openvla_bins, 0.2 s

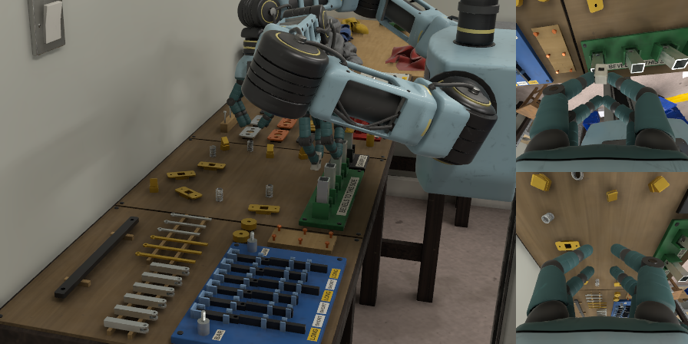R -8 -107 1549, -5 98 19, 97 9 -23, 23, tips 18 -20 131, 19 20 131, -19 20 131, -19 -20 131. L 120 -33 1307, 18 94 29, 37 -34 86, 12, tips 19 13 130, 19 -15 131, -19 -5 127, -19 7 128. Base. Camera 573, 2 -93 -37

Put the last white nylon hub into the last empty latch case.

95 132 145 126 128 128 53 128 128 128 128 128 128 128 128 128 128 128 128 133 132 126 128 119 124 1 128 128 128 128 128 128 128 128 128 128 128 128 128 128 128
